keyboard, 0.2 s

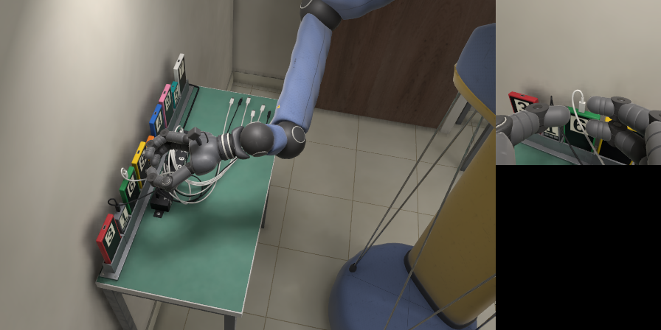R -196 875 661, -95 29 -9, -10 1 100, 18, tips 0 -21 158, 15 19 160, -15 20 160. Base. Camera 1889, 3 79 61, 100 -4 0

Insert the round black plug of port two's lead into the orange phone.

> d20 r7 w32 i4 q3 l3 middle 0 -1 -1 B 0 0 -0.1
